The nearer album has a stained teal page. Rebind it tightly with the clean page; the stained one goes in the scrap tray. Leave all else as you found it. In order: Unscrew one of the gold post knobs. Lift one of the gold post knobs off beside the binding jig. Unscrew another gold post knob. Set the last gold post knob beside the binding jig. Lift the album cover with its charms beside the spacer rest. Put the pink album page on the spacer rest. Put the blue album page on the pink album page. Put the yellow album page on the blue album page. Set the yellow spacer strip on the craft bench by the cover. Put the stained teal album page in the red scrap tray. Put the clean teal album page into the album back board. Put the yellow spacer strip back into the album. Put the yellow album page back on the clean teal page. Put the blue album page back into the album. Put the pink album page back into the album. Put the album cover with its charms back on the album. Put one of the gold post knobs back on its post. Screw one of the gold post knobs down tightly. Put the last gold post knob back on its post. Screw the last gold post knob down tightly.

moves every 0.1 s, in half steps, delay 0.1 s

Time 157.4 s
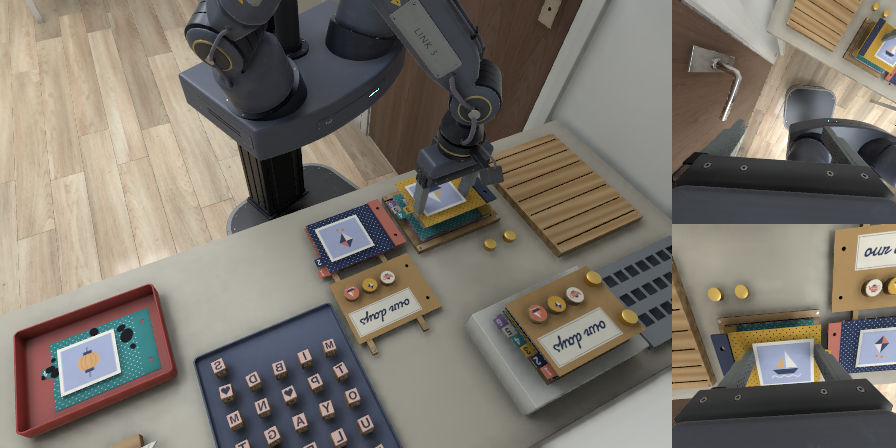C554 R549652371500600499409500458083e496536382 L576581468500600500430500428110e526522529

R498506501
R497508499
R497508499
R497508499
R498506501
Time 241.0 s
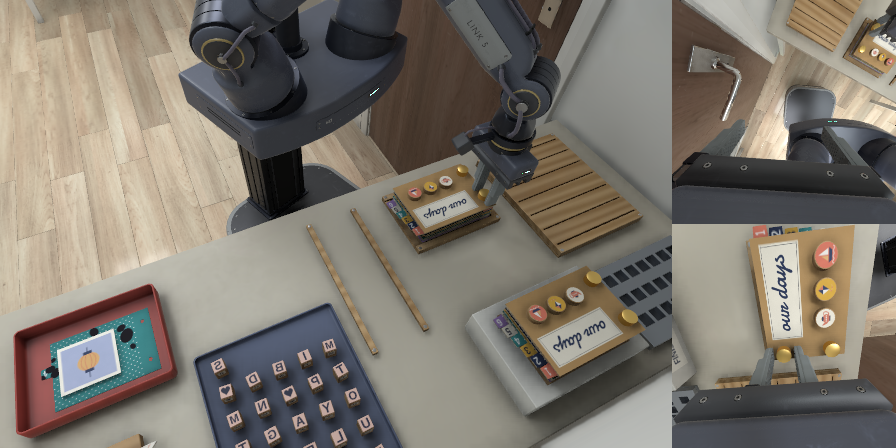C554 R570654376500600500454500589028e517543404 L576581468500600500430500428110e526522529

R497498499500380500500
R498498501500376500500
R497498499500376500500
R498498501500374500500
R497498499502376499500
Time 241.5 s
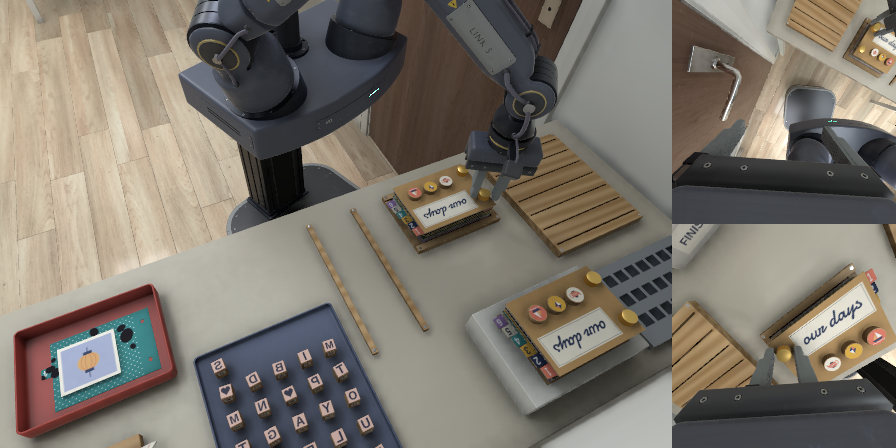C554 R570654376500600500400500504028e513543394 L576581468500600500430500428110e526522529

R498498501502374499500
R497498499500374500500
R498500501500376500500
R498500501500374500500
R498500501500374500500e484520454
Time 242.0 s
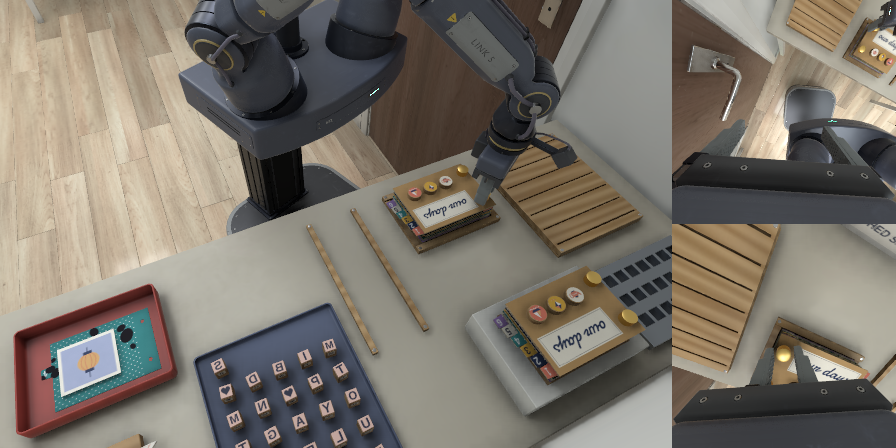C554 R570654376500600500452500412028e509545384 L576581468500600500430500428110e526522529

R498498501500374500500
R497498499500376500500
R497498499500376500500
R497500499500374500500
R498500501500374500500
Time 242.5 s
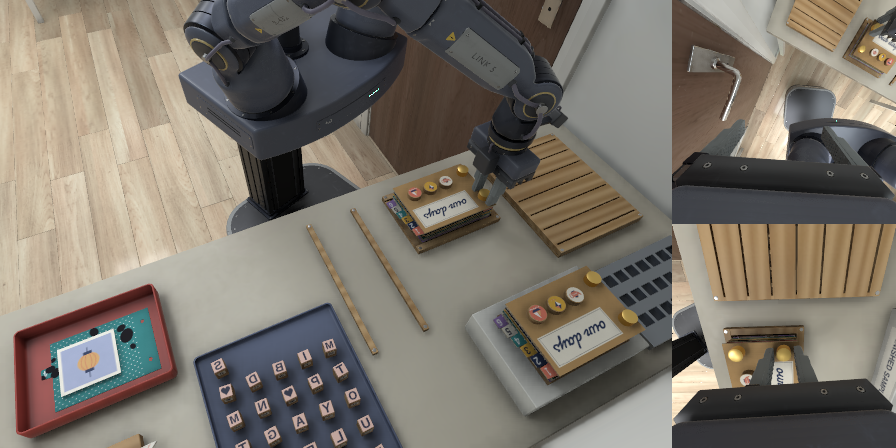C554 R570654376500600500557500418028e505550373 L576581468500600500430500428110e526522529

R498500501500374500500
R498498501500374500500
R498498501500376500500
R498498501500376500500
R498500501500374500500
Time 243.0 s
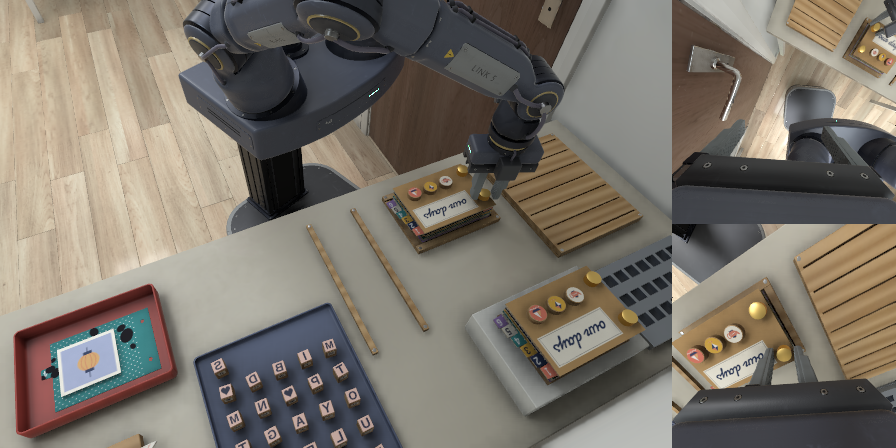C554 R570654376500600500599500514028e503555366 L576581468500600500430500428110e526522529

R498500501500376500500
R498500501500382500500
R497498499500424500500
R498498501500470500500
hold
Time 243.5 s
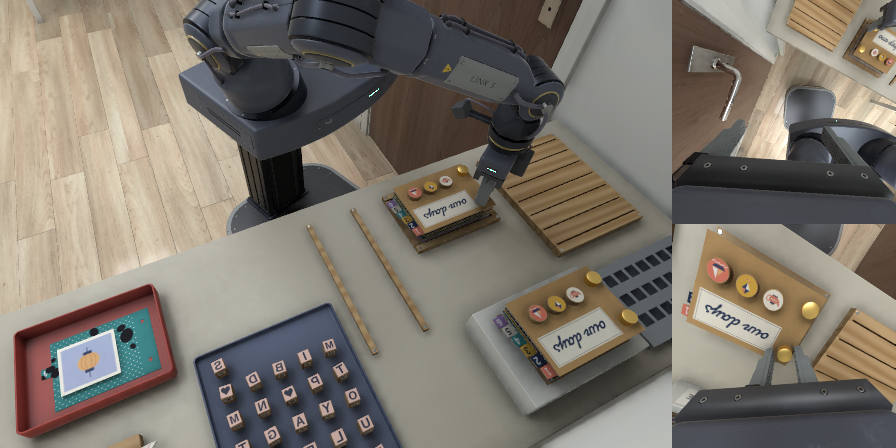C554 R570654376500600500552500586028e501560361 L576581468500600500430500428110e526522529

hold
hold
hold
R498498501500510500487
R498498501500526500500
R498498501500564500500e503494505
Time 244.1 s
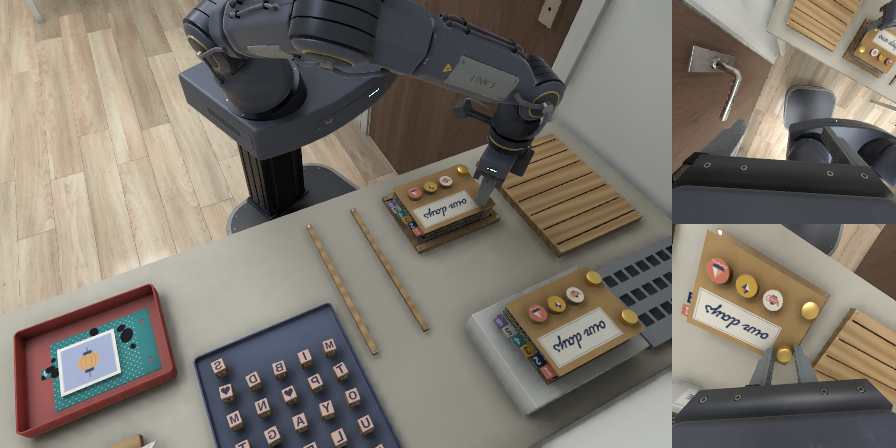C554 R570654376500600500558500582022e501560361 L576581468500600500430500428110e526522529

R497500499499602498500
R497500499499622498500
R497500499499624498500
R497500499500628500493
R497500499500628500500
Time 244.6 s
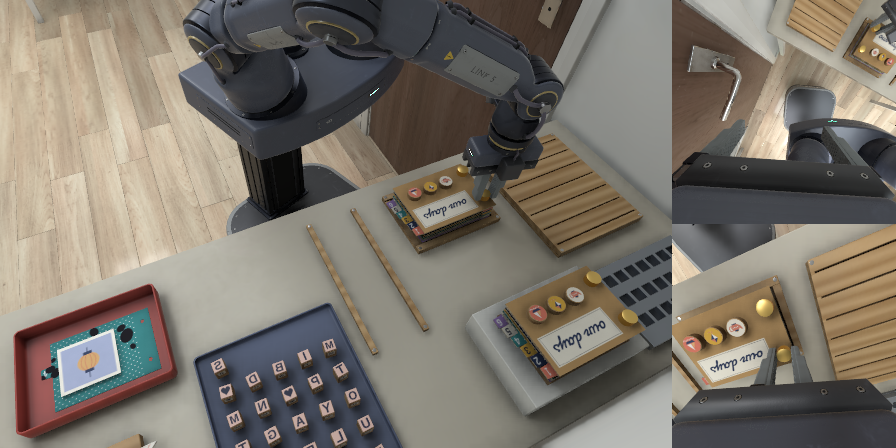C554 R570654376500600500600500507020e502556365 L576581468500600500430500428110e526522529

R497500499500628500500
R497500499499628498504
R497500499499626498500
R497500499500628500500
R498500501500628500500
